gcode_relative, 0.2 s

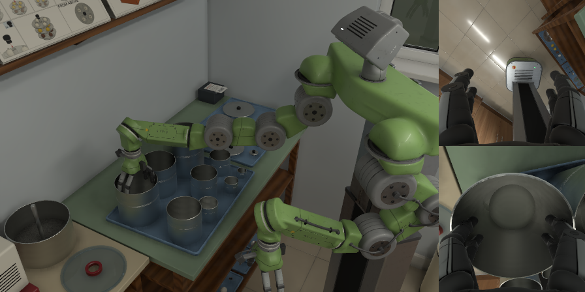R 651 -409 141, 0 0 -100, -77 -63 0, 116, tips 18 -66 147, 18 66 147, -18 64 147, -18 -63 147. L 355 158 187, 0 0 -100, 0 -100 0, 126, tips 18 74 147, 18 -74 147, -18 -74 147, -18 74 147. Base. Camera 696 875 1177, -23 -80 -56, -96 27 1

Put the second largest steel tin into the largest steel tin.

T1 G91 G1 X0.0 Y0.0 Z3.0 A0.2 B-0.1 C0.0 S126.1
